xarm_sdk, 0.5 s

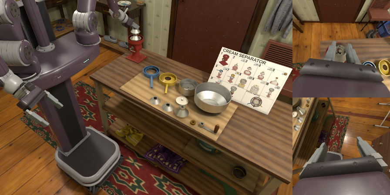R 268 -252 310, 64 24 -73, 35 -94 0, 94. L -6 697 278, 21 74 -64, 96 -28 0, 34. Base. Camera 900 -514 933, -41 61 -68, 83 56 1
right.set_servo_cartesian([267.8, -251.8, 310.1, 180.0, -43.1, 20.7])
right.set_gripper_position(850)
left.set_servo_cartesian([-6.3, 697.2, 278.0, -180.0, -50.3, 73.9])
left.set_gripper_position(310)
base.move(0.0, 0.0, 0.0)

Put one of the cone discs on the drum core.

right.set_servo_cartesian([268.0, -252.0, 310.0, 179.9, -43.1, 20.7])
left.set_servo_cartesian([-6.8, 696.7, 242.7, -179.8, -50.7, 73.8])
left.set_gripper_position(288)
